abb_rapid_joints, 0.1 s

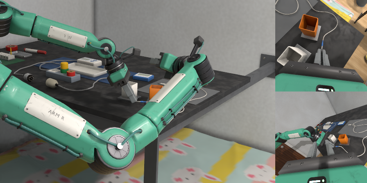R joints 45 38 -11 73 113 -77 143, 727 -330 196, 34 93 -14, 82 -37 -44, 30. L joints 93 -14 -124 37 -51 44 -17, 780 -188 30, 27 -41 -87, -84 -55 0, 4. Torso joints 544. Camera -430 -1157 570, 75 59 -31, 62 -78 2
T_ROB_R: MoveAbsJ [44.9,38.1,-11.2,72.5,113.1,-77.5,143.4], vmax, fine, tool0;
T_ROB_R: g_MoveTo 29.6;
T_ROB_L: MoveAbsJ [93.4,-13.7,-124.1,37.1,-50.8,43.5,-16.6], vmax, fine, tool0;
T_ROB_L: g_MoveTo 4.4;
Set_torso [544.0];

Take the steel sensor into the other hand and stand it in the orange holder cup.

T_ROB_R: MoveAbsJ [48.8,36.2,-14.1,67.8,112.3,-79.4,147.6], vmax, fine, tool0;
T_ROB_L: MoveAbsJ [96.4,-10.4,-121.7,44.2,-56.8,39.4,-12.9], vmax, fine, tool0;
T_ROB_L: g_MoveTo 0.0;
Set_torso [546.2];
